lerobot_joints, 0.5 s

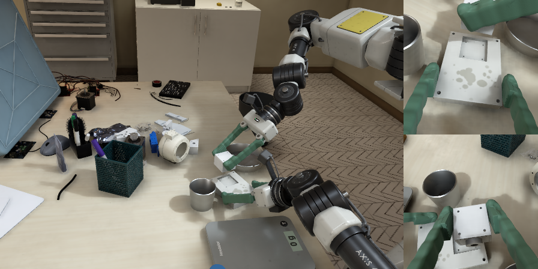R joints 126 75 -113 138 -15 -45 -81, 587 -303 87, 77 25 -59, 31 -95 0, 45. L joints 92 6 -77 97 -36 -37 -110, 548 -227 25, 31 -75 -59, -93 -38 -1, 90. Torso joints 256. Camera 818 471 623, -18 -85 -50, -98 18 6
{"right_j1.pos": 125.6, "right_j2.pos": 75.2, "right_j3.pos": -113.3, "right_j4.pos": 137.8, "right_j5.pos": -15.4, "right_j6.pos": -44.5, "right_j7.pos": -81.3, "right_grip.pos": 36, "left_j1.pos": 92.1, "left_j2.pos": 6.2, "left_j3.pos": -77.0, "left_j4.pos": 97.1, "left_j5.pos": -35.7, "left_j6.pos": -36.5, "left_j7.pos": -109.5, "left_grip.pos": 72, "t1.pos": 256.1}

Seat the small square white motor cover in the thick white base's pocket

{"right_j1.pos": 118.8, "right_j2.pos": 73.7, "right_j3.pos": -114.4, "right_j4.pos": 136.3, "right_j5.pos": -4.6, "right_j6.pos": -43.3, "right_j7.pos": -92.2, "right_grip.pos": 28, "left_j1.pos": 92.0, "left_j2.pos": 6.3, "left_j3.pos": -77.0, "left_j4.pos": 97.1, "left_j5.pos": -35.5, "left_j6.pos": -36.6, "left_j7.pos": -109.6, "left_grip.pos": 65, "t1.pos": 256.1}
